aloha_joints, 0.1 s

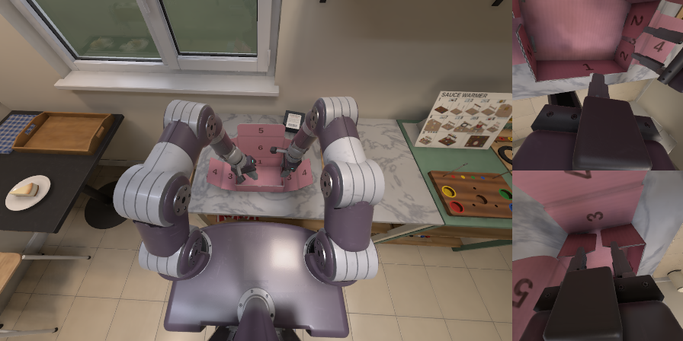R joints -4 46 24 90 30 20 66, 463 -120 88, 2 17 -98, -100 0 -2, 47. L joints -10 25 51 85 64 32 -48, 401 19 133, -2 -48 -88, 3 -88 48, 0. Torso joints 779. Base. Camera 7 2 859, 50 1 -86, 3 -100 0
[-0.181, 0.430, 0.891, 1.482, 1.120, 0.556, -0.833, 0.00, -0.076, 0.811, 0.423, 1.569, 0.529, 0.346, 1.148, 0.50, 0.779, 0.000, 0.000, 0.000]

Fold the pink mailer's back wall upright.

[-0.081, 0.442, 0.802, 1.539, 0.931, 0.534, -0.754, 0.00, -0.076, 0.825, 0.439, 1.546, 0.532, 0.342, 1.144, 0.51, 0.780, 0.000, 0.000, 0.000]
